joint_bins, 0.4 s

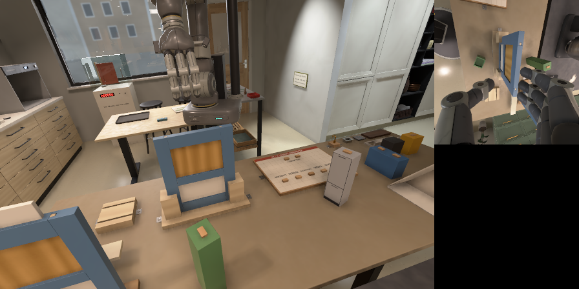R joints 4 -14 6 118 -10 71 -45, 472 52 420, 26 12 -96, 88 38 29, 50, tips 0 -38 176, 30 36 178, 0 35 178, -30 36 179. Torso joints 884. Base. Camera 1051 260 554, -86 -19 -47, -16 98 -9

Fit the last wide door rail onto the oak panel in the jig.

done
